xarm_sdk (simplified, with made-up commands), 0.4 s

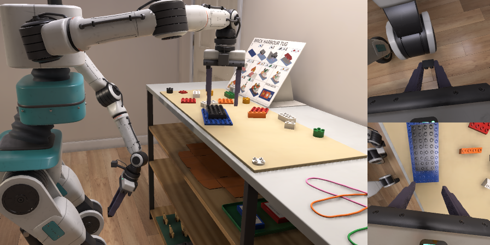R 572 -148 951, 0 0 -100, 89 -46 0, 77. L 213 154 421, -48 4 -88, 8 100 0, 31. Base. Camera 138 -1140 1204, 28 92 -29, 96 -29 1
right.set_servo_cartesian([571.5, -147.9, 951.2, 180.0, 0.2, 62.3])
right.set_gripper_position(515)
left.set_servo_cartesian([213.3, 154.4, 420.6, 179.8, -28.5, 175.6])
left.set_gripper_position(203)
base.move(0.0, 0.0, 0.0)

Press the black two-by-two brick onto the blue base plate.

left.set_servo_cartesian([231.8, 153.8, 480.4, 179.9, -26.3, 175.6])
left.set_gripper_position(129)
base.move(0.2, 0.0, 0.0)
